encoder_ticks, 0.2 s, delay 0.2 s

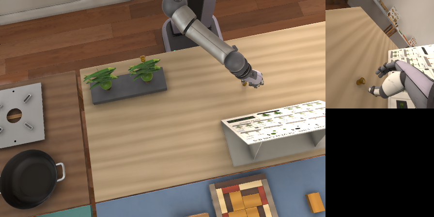R joints 91 17 78 57 -59 -50 -40, 611 44 63, 0 0 -100, 35 94 0, 33, tips 12 17 105, 20 62 105, 5 62 105, -9 33 55. Torso joints 711. Base. Camera 986 -353 1109, -31 3 -95, 19 98 -3
3087,2240,2930,2700,1372,1485,1595,33,12,17,105,20,62,105,5,62,105,-9,33,55,711,0,0,2048

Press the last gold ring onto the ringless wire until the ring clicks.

3084,2261,2910,2756,1358,1522,1622,16,12,27,105,20,53,106,5,55,105,-9,33,55,711,0,0,2048
